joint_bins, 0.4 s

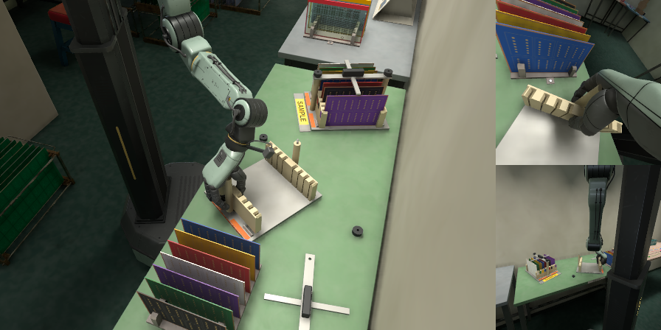R joints 57 13 72 -28 -84 101, 274 -466 73, 19 -1 -98, -88 -44 -17, 24, tips 18 29 148, 33 79 150, 8 66 145, -14 52 67. Torso joints 840. Base. Camera 307 -1108 901, 2 68 -73, 100 -3 -1

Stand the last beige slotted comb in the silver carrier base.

128 129 123 128 133 128 19 128 128 128 128 128 128 128 128 128 128 128 128 128 128 128 128
